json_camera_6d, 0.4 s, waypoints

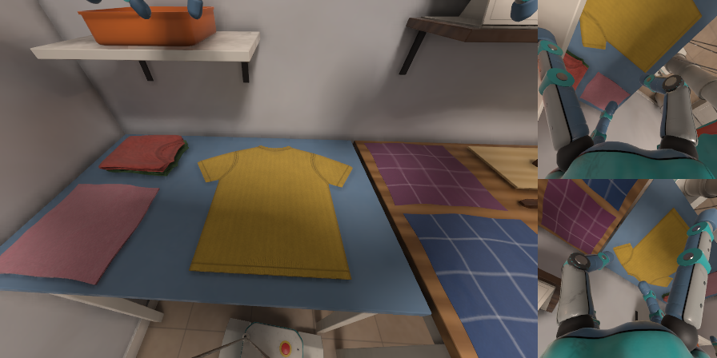R 276 -159 163, 1 58 81, -99 -12 10, 53, tips 0 -33 123, 94 0 111, 0 33 123, -94 0 111. L -116 -199 204, 0 69 72, 99 11 -10, 48, tips 0 31 123, 96 0 109, 0 -31 123, -97 0 108. Base. Head 9 46. Camera 1202, 0 -70 -72
{"right": {"position": [0.276, -0.159, 0.163], "rotation": [-0.150, 0.803, -0.576, -0.989, -0.115, 0.097], "gripper": 0.053, "thumb": [0.000, -0.033, 0.123], "index": [0.094, 0.000, 0.111], "middle": [0.000, 0.033, 0.123], "ring": [-0.094, 0.000, 0.111]}, "left": {"position": [-0.116, -0.199, 0.204], "rotation": [0.151, -0.716, 0.682, 0.989, 0.109, -0.105], "gripper": 0.048, "thumb": [0.000, 0.031, 0.123], "index": [0.096, 0.000, 0.109], "middle": [0.000, -0.031, 0.123], "ring": [-0.097, 0.000, 0.108]}, "base": [0.000, 0.000, 0.000], "head": [0.151, 0.801]}

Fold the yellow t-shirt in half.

{"right": {"position": [0.250, -0.168, 0.269], "rotation": [-0.103, 0.827, -0.552, -0.995, -0.080, 0.067], "gripper": 0.053, "thumb": [0.000, -0.033, 0.123], "index": [0.097, 0.000, 0.108], "middle": [0.000, 0.033, 0.123], "ring": [-0.097, 0.000, 0.108]}, "left": {"position": [0.003, -0.104, 0.209], "rotation": [0.103, -0.717, 0.689, 0.995, 0.072, -0.074], "gripper": 0.048, "thumb": [0.000, 0.031, 0.123], "index": [0.096, 0.000, 0.108], "middle": [0.000, -0.031, 0.124], "ring": [-0.096, 0.000, 0.108]}, "base": [0.000, 0.000, 0.000], "head": [0.152, 0.801]}
